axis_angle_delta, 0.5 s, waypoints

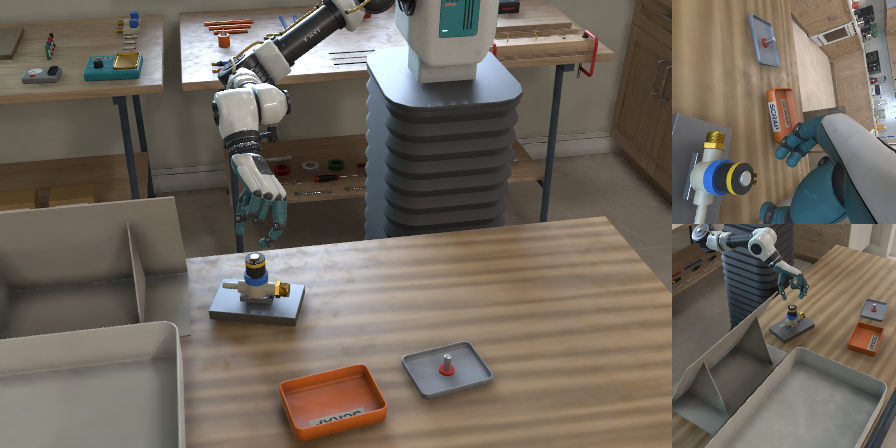R 513 -497 164, 32 -35 -88, 74 68 0, 45, tips 15 17 124, 24 77 125, 6 77 125, -10 40 66, -21 39 59. Base. Camera 1708 -554 945, -83 14 -54, 17 99 0

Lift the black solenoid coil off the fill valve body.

position: -0.2 0.1 -3.4; gripper: 4.6; thumb: 0.0 0.0 0.0; index: 0.0 0.0 0.0; middle: 0.0 0.0 0.0; ring: 0.0 0.0 0.0; little: 0.0 -0.1 0.0
base: 0.0 0.0 0.0
